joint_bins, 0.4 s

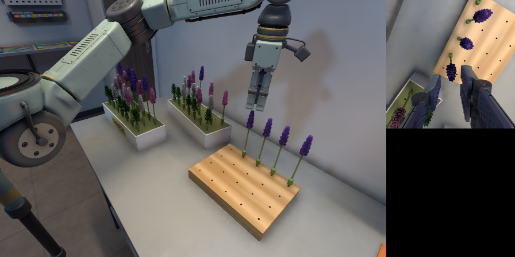R joints -27 117 81 84 63 101 -3, 715 -186 239, 0 0 -100, -86 -51 0, 26. Torso joints 612. Base. Camera 297 -447 461, 51 64 -56, 79 -61 2

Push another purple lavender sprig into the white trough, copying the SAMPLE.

125 121 134 140 134 118 124 55 128 128 128 128
